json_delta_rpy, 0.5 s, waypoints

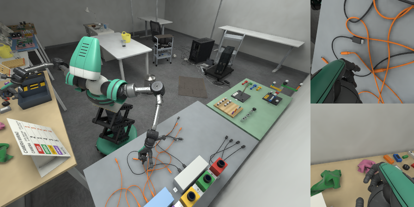R 437 -468 1109, 45 21 -87, 43 -90 0, 21, tips 17 22 106, 17 72 107, 7 44 75, -10 40 66, -22 39 60. L 376 588 868, 74 35 -58, 24 67 71, 72, tips 15 12 123, 15 -106 124, 6 -43 75, -10 -40 66, -21 -39 60. Base. Camera 697 756 1748, -69 -27 -68, -38 92 2

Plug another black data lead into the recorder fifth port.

{"right": {"position": {"x": -0.1, "y": 0.0, "z": -0.4}, "thumb": {"thumb_x": -0.4, "thumb_y": 0.2, "thumb_z": 0.0}, "index": {"index_x": -0.2, "index_y": 0.1, "index_z": 0.0}, "middle": {"middle_x": 0.0, "middle_y": 0.0, "middle_z": 0.1}, "ring": {"ring_x": -0.1, "ring_y": 0.9, "ring_z": -0.8}, "little": {"little_x": 0.2, "little_y": 0.0, "little_z": 0.1}}, "left": {"position": {"x": -197.7, "y": 111.2, "z": -22.6}, "rotation": {"roll": 15.2, "pitch": 48.3, "yaw": -16.1}, "grip": 0.74, "thumb": {"thumb_x": -0.1, "thumb_y": 0.1, "thumb_z": 0.0}, "index": {"index_x": -0.3, "index_y": 0.3, "index_z": -0.2}, "middle": {"middle_x": 0.1, "middle_y": -0.2, "middle_z": 0.4}, "ring": {"ring_x": 0.0, "ring_y": 0.0, "ring_z": 0.7}, "little": {"little_x": 0.3, "little_y": 0.1, "little_z": 0.5}}}
